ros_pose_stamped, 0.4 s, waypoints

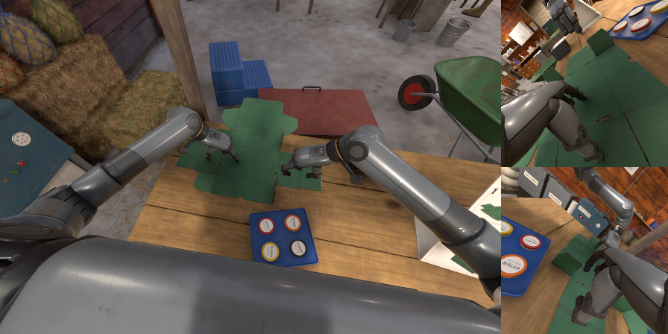R 437 -96 86, 1 11 -99, 4 99 11, 31, tips 17 14 109, 27 79 110, 6 44 75, -13 40 67. L 508 174 16, 0 -2 -100, -17 98 -2, 67, tips 17 12 121, 28 -99 126, 6 -44 75, -13 -40 67. Base. Head 9 59. Camera 113 9 635, 51 8 -86, 15 -99 0
right_pose: {position: {x: 0.4374, y: -0.0957, z: 0.0856}, orientation: {x: 0.021, y: 0.998, z: 0.055, w: 0.005}}
right_gripper: {position: 0.0310}
right_thumb: {thumb_x: 0.0174, thumb_y: 0.0139, thumb_z: 0.1090}
right_index: {index_x: 0.0269, index_y: 0.0790, index_z: 0.1105}
right_middle: {middle_x: 0.0056, middle_y: 0.0439, middle_z: 0.0747}
right_ring: {ring_x: -0.0131, ring_y: 0.0401, ring_z: 0.0669}
left_pose: {position: {x: 0.5081, y: 0.1736, z: 0.0156}, orientation: {x: -0.088, y: 0.996, z: -0.012, w: 0.001}}
left_gripper: {position: 0.0672}
left_thumb: {thumb_x: 0.0170, thumb_y: 0.0122, thumb_z: 0.1215}
left_index: {index_x: 0.0283, index_y: -0.0989, index_z: 0.1255}
left_middle: {middle_x: 0.0056, middle_y: -0.0441, middle_z: 0.0753}
left_ring: {ring_x: -0.0131, ring_y: -0.0400, ring_z: 0.0670}
base: {forward: 0.0000, left: 0.0000, turn_left: 0.000}
head: {pan: 0.153, tilt: 1.030}

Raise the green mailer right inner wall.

right_pose: {position: {x: 0.4877, y: -0.1634, z: 0.0481}, orientation: {x: 0.069, y: 0.996, z: 0.050, w: 0.003}}
right_thumb: {thumb_x: 0.0174, thumb_y: 0.0132, thumb_z: 0.1093}
right_index: {index_x: 0.0270, index_y: 0.0795, index_z: 0.1104}
right_middle: {middle_x: 0.0056, middle_y: 0.0439, middle_z: 0.0745}
right_ring: {ring_x: -0.0131, ring_y: 0.0401, ring_z: 0.0670}
left_pose: {position: {x: 0.5058, y: 0.1746, z: 0.0024}, orientation: {x: -0.086, y: 0.996, z: -0.011, w: -0.003}}
left_gripper: {position: 0.0525}
left_thumb: {thumb_x: 0.0172, thumb_y: 0.0077, thumb_z: 0.1220}
left_index: {index_x: 0.0274, index_y: -0.0908, index_z: 0.1271}
left_middle: {middle_x: 0.0056, middle_y: -0.0434, middle_z: 0.0753}
left_ring: {ring_x: -0.0130, ring_y: -0.0402, ring_z: 0.0671}
base: {forward: 0.0000, left: 0.0000, turn_left: 0.001}
